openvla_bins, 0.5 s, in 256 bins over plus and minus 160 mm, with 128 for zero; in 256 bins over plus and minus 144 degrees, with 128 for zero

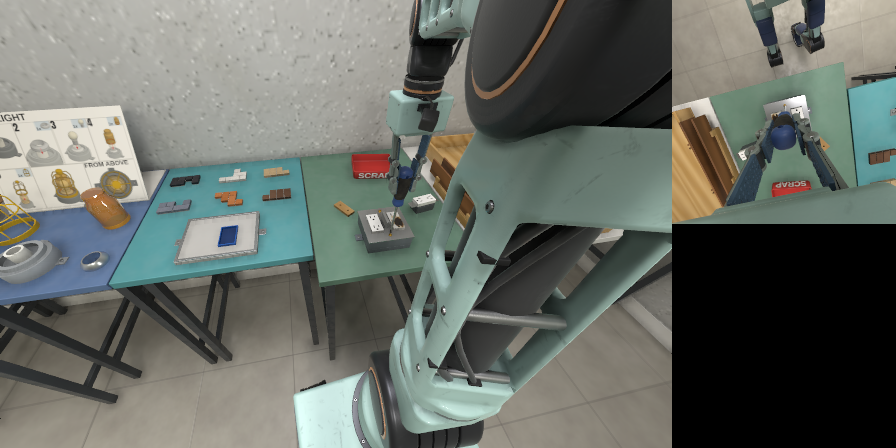R 149 -93 541, 1 73 69, -98 14 -13, 31. Base. Camera 549, 0 -70 -71

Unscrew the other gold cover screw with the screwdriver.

128 133 134 128 128 128 42 128 128 128
